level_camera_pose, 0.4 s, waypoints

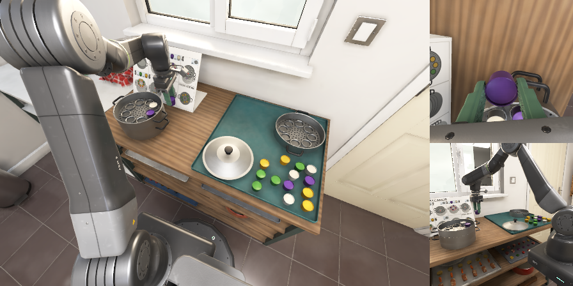R -196 488 600, 0 100 -1, -18 -1 -98, 38. Base. Camera 1446, 0 81 59, 100 0 0
R451622400500600499482499402038 B500500500

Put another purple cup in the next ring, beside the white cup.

R417625419500600500469500405034
